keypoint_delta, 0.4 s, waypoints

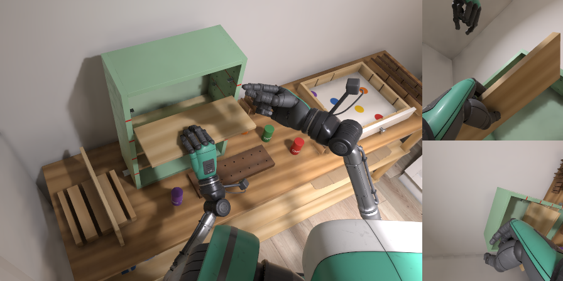R 137 529 512, -98 -21 4, -6 45 89, 9, tips 16 29 125, 15 64 125, 6 43 74, -10 40 66, -22 39 59. L 29 773 574, -47 8 88, -5 99 -12, 7, tips 14 -32 125, 21 -54 125, 5 -53 124, -12 -51 122, -27 -50 109. Base. Camera 1126, 8 81 57, 99 -10 0

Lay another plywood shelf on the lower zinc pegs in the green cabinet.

R500500500500498496500502504t500500499i500500500m500500500r500500500l500500500 L461506574500494501500507499t503474490i499514494m500504498r501504498l500499500 B500500500
